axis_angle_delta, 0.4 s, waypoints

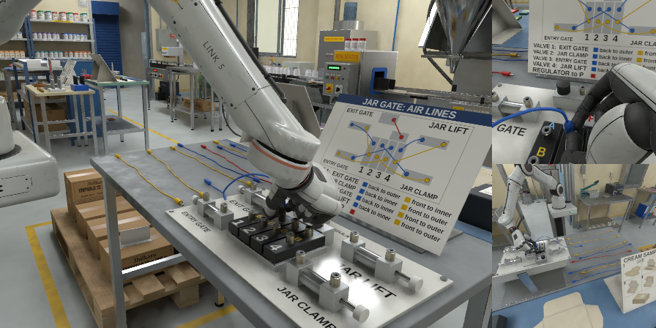R 539 -346 62, 11 58 -81, 99 -17 1, 0, tips 24 54 154, 26 81 158, 9 64 89, -15 61 79, -31 59 72. Base. Camera -2 -849 390, 63 72 -29, 76 -65 2

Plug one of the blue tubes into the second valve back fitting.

position: -0.1 0.2 -0.7; rotation: -0.62 -0.28 -0.73 0.1; thumb: 0.4 2.2 -1.3; index: 0.5 -2.3 -1.5; middle: 0.0 0.0 0.0; ring: 0.0 0.0 -0.1; little: 0.1 0.0 0.0
base: 0.0 0.0 0.0
